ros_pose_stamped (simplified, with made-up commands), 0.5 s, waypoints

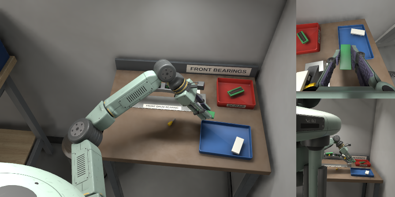R 815 -66 959, 15 -66 -73, -97 -23 1, 29. Camera 156 -233 1837, 53 35 -77, 51 -86 -4
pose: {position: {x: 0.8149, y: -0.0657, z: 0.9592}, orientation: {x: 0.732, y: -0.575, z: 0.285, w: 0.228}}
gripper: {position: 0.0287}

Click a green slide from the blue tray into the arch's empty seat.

pose: {position: {x: 0.8541, y: 0.0454, z: 1.0093}, orientation: {x: 0.778, y: -0.537, z: 0.267, w: 0.188}}
gripper: {position: 0.0010}
